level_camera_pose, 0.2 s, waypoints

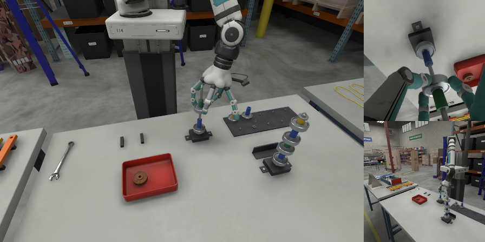R 91 429 561, -25 96 -16, -80 -30 -52, 50, tips 0 5 138, 110 -36 130, 29 37 147, -29 37 147, -111 -36 129. Base. Camera 575, -1 67 74, 100 1 0
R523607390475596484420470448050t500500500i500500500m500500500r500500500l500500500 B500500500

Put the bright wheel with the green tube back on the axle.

R523615390475596484420470448035t500501499i501500499m492498499r508498499l499500500
